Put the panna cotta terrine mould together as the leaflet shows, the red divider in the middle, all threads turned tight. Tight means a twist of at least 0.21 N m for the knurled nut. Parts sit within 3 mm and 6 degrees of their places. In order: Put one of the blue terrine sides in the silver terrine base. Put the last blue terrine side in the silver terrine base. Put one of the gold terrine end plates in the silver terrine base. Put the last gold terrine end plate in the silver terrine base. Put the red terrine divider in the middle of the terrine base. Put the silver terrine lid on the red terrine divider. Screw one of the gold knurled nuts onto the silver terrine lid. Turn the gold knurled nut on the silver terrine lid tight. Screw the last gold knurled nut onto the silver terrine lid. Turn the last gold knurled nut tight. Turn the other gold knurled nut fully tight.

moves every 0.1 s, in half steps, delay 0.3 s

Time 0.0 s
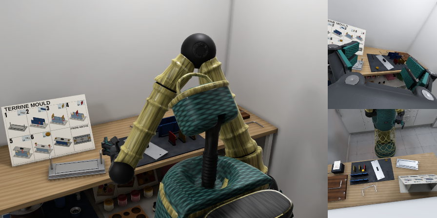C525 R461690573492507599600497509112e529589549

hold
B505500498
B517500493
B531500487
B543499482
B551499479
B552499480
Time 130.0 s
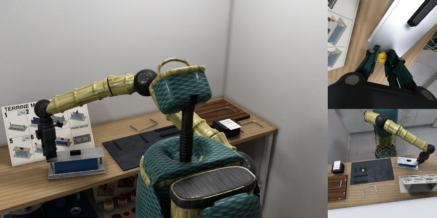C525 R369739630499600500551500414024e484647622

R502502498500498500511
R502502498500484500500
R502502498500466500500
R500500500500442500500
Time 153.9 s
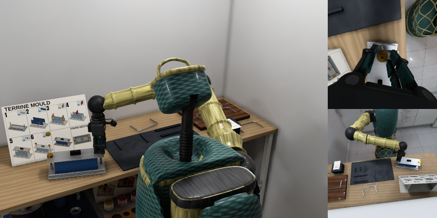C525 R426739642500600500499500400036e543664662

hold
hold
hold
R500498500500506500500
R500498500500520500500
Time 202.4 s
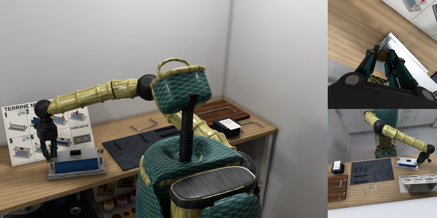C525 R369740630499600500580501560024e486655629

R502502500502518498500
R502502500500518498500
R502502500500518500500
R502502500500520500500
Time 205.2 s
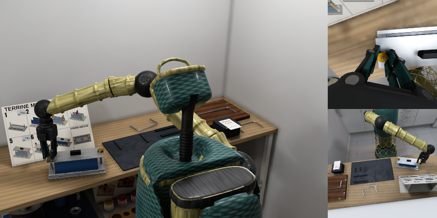C525 R369740630499600500599501485024e484649624

R500500500500528500500
R500500500500518500500
hold
hold
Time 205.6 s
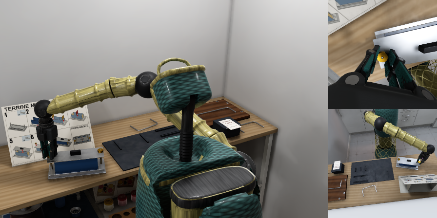C525 R369740630499600500595500468024e485650626

R500500500500502500521
hold
hold
hold
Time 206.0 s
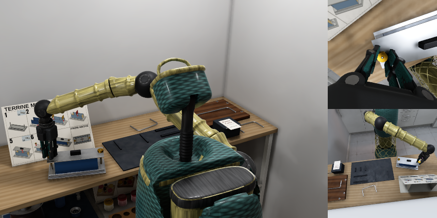C525 R369740630499600500592500462024e484650625

R500496500
R500480500
R502462498500502502500
R509446496504500509500
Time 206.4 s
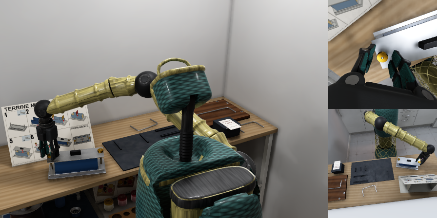C525 R369740630499600500592500461046e484650625

R519438492508500519500
R528438488513500530500
R535442484516500535500
R539448483516500537500
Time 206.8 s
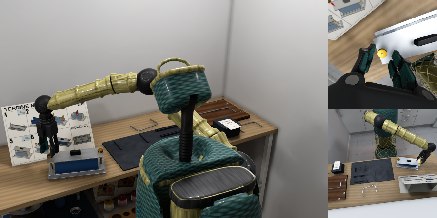C525 R369733629496600501592504461046e488645625

R537454482516500537500
R531464485514500534500
R526472488510500526500
R519480492508500519500
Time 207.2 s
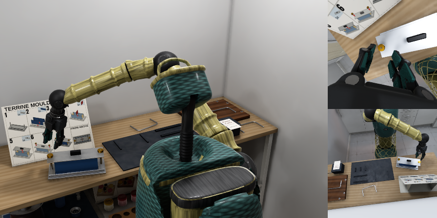C525 R376720626471595513587532463046e506625624

R513486493505498513500
R507492494504498509500
R506496499
R502498500500500502500
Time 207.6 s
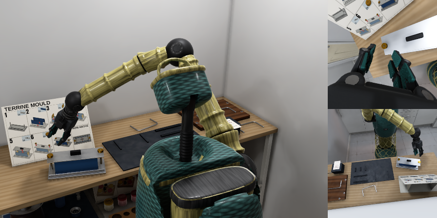C525 R382713624452585522578553467046e517610617

hold
R500500500
hold
hold
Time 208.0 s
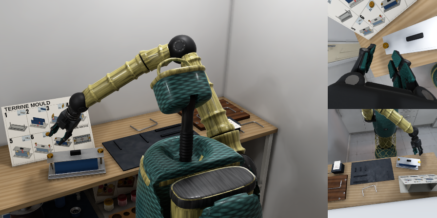C525 R383712623448582523576557468046e519607614

hold
hold
hold
hold
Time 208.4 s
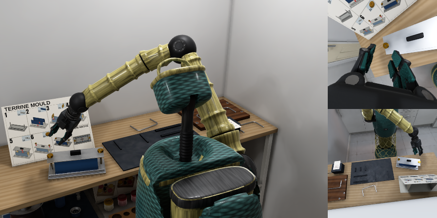C525 R383712623448582523576557468046e519607614

hold
hold
hold
hold
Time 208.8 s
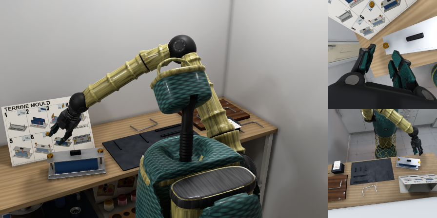C525 R383712623448582523576557468046e519607614

done
